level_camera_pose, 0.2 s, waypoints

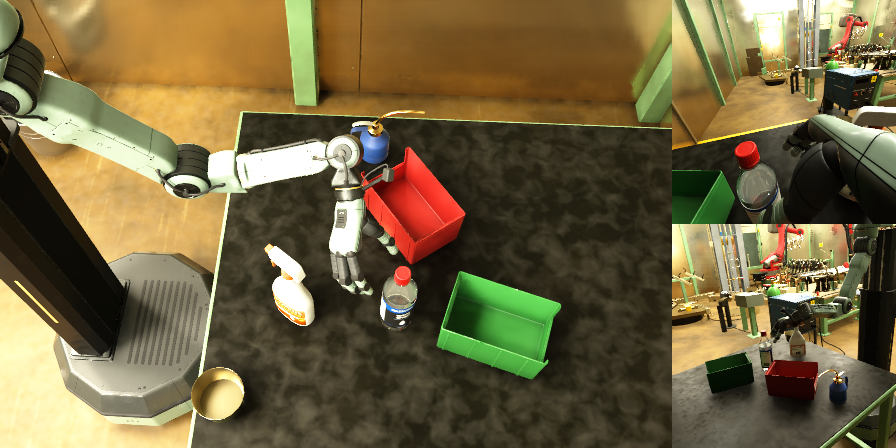R 77 1349 644, 54 76 -35, -54 0 -84, 95, tips 19 -1 148, 27 113 150, 5 113 150, -16 114 145. Camera 1552, -1 87 49, 100 1 0
R519837411554576465446500416095t500500500i500500500m500500500r500500500

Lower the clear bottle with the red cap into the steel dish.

R525846407554576465446500416095t500501500
